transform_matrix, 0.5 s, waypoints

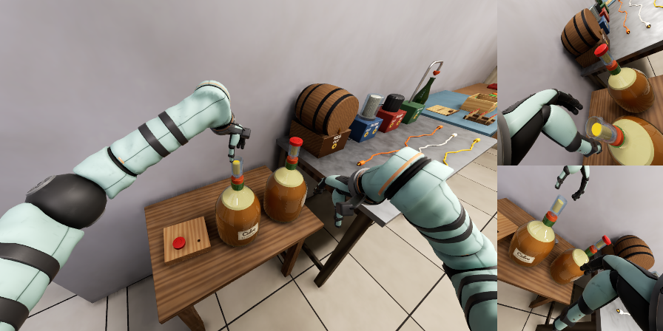R 385 -256 1041, 0 0 -100, 100 0 0, 81, tips 13 -10 103, 18 89 104, 3 90 105. L 591 -60 1079, 0 0 -100, -88 47 0, 60, tips 12 -3 105, 18 -76 105, 3 -75 106. Base. Camera 145 -16 1386, 77 -14 -63, -17 -99 2
right matrix: -0.001 1.000 -0.004 0.385 1.000 0.001 0.002 -0.256 0.002 -0.004 -1.000 1.041; gripper: 0.081; thumb: 0.013 -0.010 0.103; index: 0.018 0.089 0.104; middle: 0.003 0.090 0.105
left matrix: -0.475 -0.880 0.000 0.591 -0.880 0.475 0.000 -0.060 0.000 0.001 -1.000 1.079; gripper: 0.060; thumb: 0.012 -0.003 0.105; index: 0.018 -0.076 0.105; middle: 0.003 -0.075 0.106
base: 0.000 0.000 0.000

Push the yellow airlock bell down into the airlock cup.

right matrix: -0.001 1.000 -0.005 0.385 1.000 0.001 0.003 -0.256 0.003 -0.005 -1.000 1.041
left matrix: -0.475 -0.880 0.000 0.628 -0.880 0.475 0.001 -0.079 0.000 0.000 -1.000 1.080; gripper: 0.081; thumb: 0.012 0.010 0.104; index: 0.018 -0.089 0.104; middle: 0.003 -0.089 0.106
